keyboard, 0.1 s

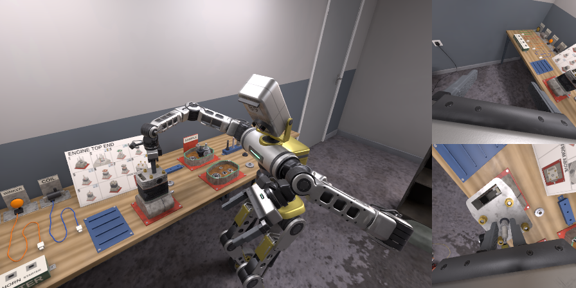R -282 653 941, 0 100 0, -32 0 95, 26. L 61 471 442, -80 58 -15, -19 -1 98, 110. Base. Camera 893, 2 47 88, 100 -4 0

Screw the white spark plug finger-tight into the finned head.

R> q12
